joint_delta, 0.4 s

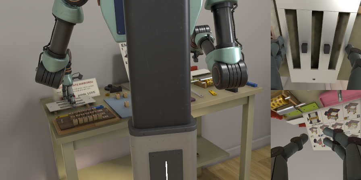R joints -25 2 140 0 -61 -87, 454 -242 205, 82 -1 -58, 2 100 1, 29, tips 0 -24 146, 12 22 147, -12 22 147. L joints 5 26 93 26 -97 24, 442 382 29, 0 -1 -100, -92 -39 1, 119, tips 0 68 147, 12 -68 148, -12 -68 148. Torso joints 837. Base. Camera -900 119 479, 95 -5 -30, -8 -99 -7

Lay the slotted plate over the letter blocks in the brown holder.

R499501501500501501501t500500500i500500500m500500500 L484545604554428552485t500477504i500518503m500518503 B500500500
